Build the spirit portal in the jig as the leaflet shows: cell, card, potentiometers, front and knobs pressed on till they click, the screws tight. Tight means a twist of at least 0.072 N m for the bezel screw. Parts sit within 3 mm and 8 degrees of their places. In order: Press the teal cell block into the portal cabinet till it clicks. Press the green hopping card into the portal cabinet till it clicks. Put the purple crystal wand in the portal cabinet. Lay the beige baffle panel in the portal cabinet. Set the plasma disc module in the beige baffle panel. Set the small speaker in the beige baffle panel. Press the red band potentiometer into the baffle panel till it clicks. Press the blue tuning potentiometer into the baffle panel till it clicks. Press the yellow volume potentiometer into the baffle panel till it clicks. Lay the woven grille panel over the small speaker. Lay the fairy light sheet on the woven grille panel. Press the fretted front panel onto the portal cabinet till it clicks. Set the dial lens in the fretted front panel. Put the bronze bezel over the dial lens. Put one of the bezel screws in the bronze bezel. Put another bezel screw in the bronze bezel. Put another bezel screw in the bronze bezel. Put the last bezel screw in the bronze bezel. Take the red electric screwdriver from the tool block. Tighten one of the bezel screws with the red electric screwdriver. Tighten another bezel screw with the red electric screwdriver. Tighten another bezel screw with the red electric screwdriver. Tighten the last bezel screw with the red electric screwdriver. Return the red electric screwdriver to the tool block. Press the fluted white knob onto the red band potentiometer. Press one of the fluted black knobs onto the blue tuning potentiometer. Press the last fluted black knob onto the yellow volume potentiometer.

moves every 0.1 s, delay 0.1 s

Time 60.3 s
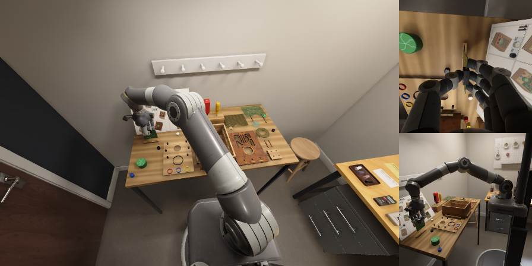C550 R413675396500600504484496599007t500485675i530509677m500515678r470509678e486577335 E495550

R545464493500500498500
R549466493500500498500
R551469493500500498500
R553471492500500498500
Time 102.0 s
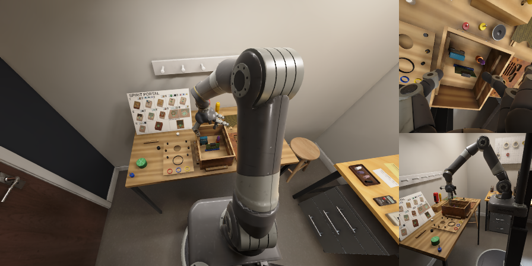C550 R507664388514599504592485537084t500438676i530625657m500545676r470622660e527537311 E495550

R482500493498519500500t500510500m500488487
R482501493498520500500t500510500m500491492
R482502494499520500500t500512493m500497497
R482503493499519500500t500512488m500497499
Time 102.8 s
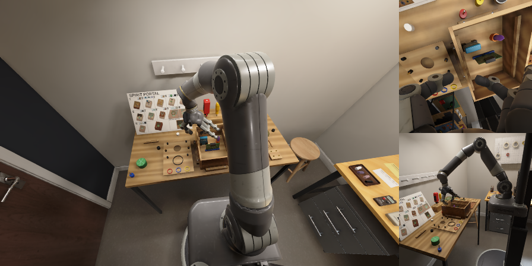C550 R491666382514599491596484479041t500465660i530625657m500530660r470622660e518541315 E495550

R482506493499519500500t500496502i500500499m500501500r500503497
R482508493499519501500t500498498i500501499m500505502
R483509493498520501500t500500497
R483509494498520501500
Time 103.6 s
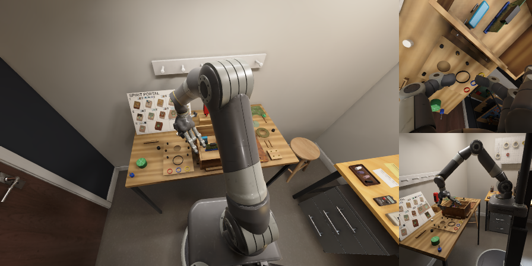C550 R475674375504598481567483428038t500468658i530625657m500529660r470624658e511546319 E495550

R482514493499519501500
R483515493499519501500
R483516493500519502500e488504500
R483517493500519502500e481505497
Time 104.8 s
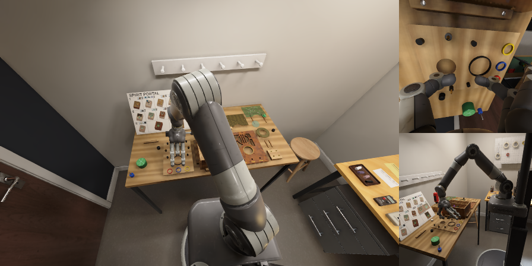C550 R460692370490598481517483403038t500468658i530625657m500530660r470625657e495553320 E495550

hold
hold
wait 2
R500508500e492505501
R500516500499500499500e485510502
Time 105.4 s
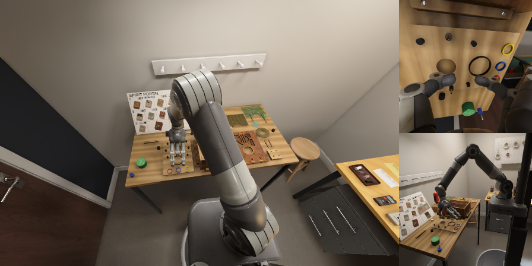C550 R460692370489598481517483403038t500468658i530625657m500530660r470625657e495553320 E495550

R500520500e483513503
R500519500e485512503
R500516500e488510502
R501511500e491507501
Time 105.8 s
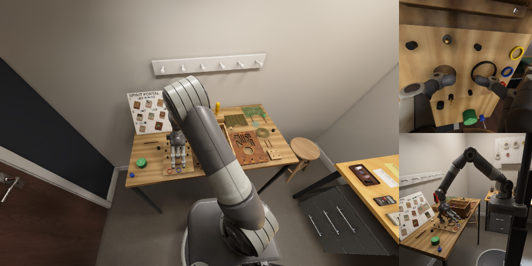C550 R460701370491597480517482403038t500468658i530625657m500530660r470625657e488559321 E495550

R500506499
hold
R500500500
hold
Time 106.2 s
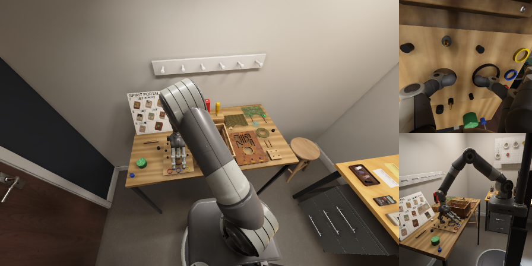C550 R460703369491598480517482403038t500468658i530625657m500530660r470625657e486561322 E495550

hold
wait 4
Rt500505500m500492500
Rm500490500
Rt500505500m500495500
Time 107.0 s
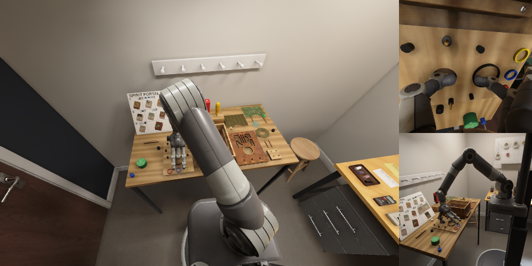C550 R460703370490598480517482403034t500470658i530625657m500527660r470625657e486561322 E495550

Rt500499499m500499499
Rt500509496i500496503m500485492r500497503
Rt500518491i500493506m500471482r500494505
Rt500525486i500493506m500462473r500493506
Rt500521488i500492506m500465477r500492506
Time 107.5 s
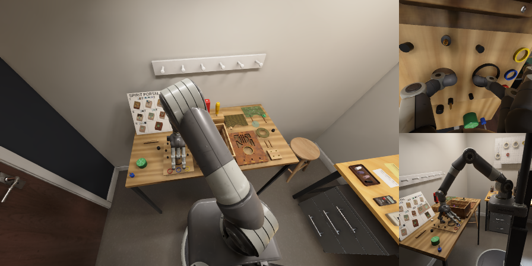C550 R460703370490598480517482403031t500471658i530621659m500526661r470623659e486561322 E495550

Rt500520490i500492506m500468481r500492506
Rt500516492i500492506m500473485r500492506
Rt500513494i500492505m500478489r500492505
Rt500512494i500492505m500479489r500492505
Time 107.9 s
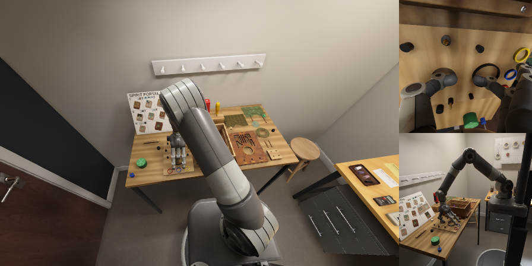C550 R460703370490598480517482403031t500471658i530612667m500525661r470613666e486561322 E495550

Ri500492505r500492505
Ri500517488r500517487
Ri500520485r500520485
Ri500519485
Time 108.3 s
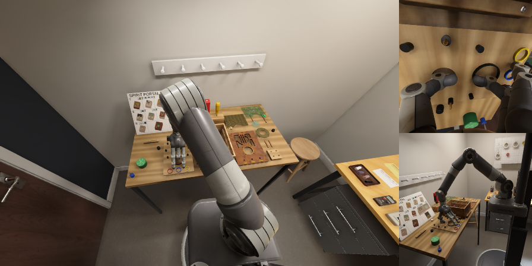C550 R460703370490598480517482403031t500471658i530607670m500525661r470608670e486561322 E495550

hold
hold
hold
hold
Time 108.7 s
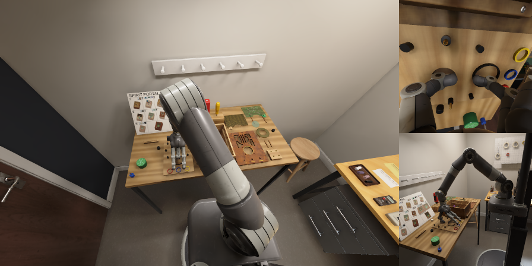C550 R460703370490598480517482403031t500471658i530626655m500525661r470626656e486561322 E495550

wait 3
R500489500e497495492
R501477500e496490485
R502466500
R505458501501500499500
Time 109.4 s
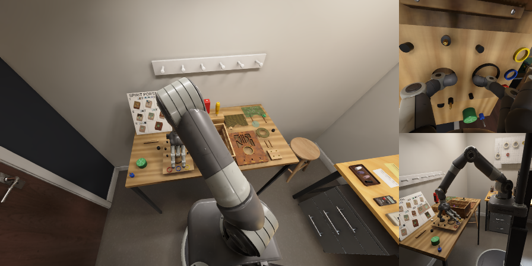C550 R461697370490598480517482403031t500471658i530626655m500525661r470626656e485558318 E495550

R510449503501500498500
R515444503501499497500
R522443505501499497500
R529446507500499497500
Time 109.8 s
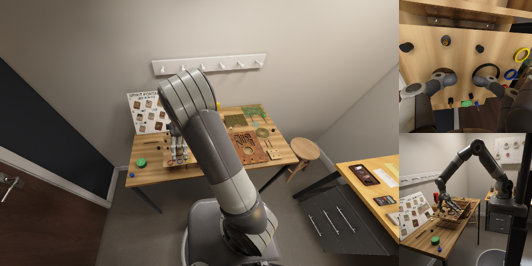C550 R466674371493598483518484403031t500471658i530626655m500525661r470626656e491547309 E495550

R539453508
R547461509499500498500
R554472510498501498500
R558484512
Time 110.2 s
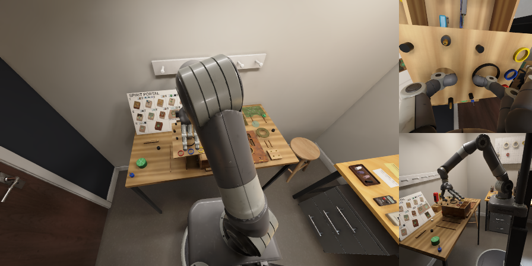C550 R483655375496598483518484403031t500471658i530626655m500525661r470626656e501539302 E495550

R559500512497501499500
R555511510
R546518509
R537521507499500499500
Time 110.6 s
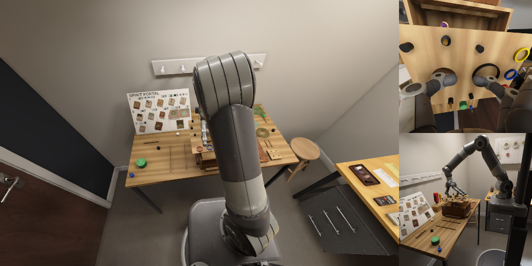C550 R508656379496598480516481403031t500471658i530626655m500525661r470626656e508539307 E495550

R527522505
R518522504
R510518502500501499500
R503513500
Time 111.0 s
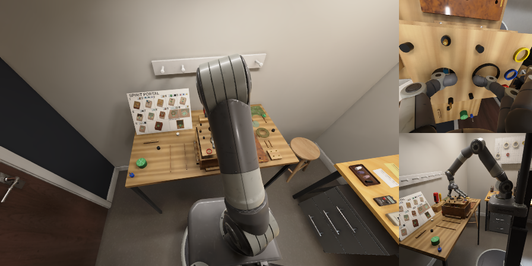C550 R519666381497598478516479403031t500471658i530626655m500525661r470626656e509543314 E495550

R501507500
hold
hold
hold
hold
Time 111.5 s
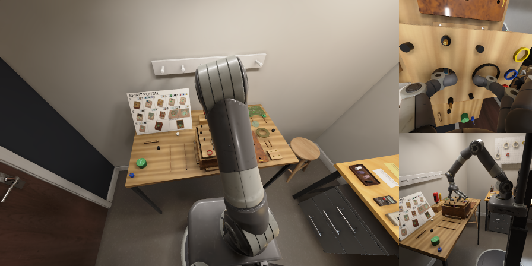C550 R519669382497598479515479403031t500471658i530626655m500525661r470626656e508544316 E495550

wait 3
R499499499498500500500
R499500499497500500500
R499504500
R499507500499500500500
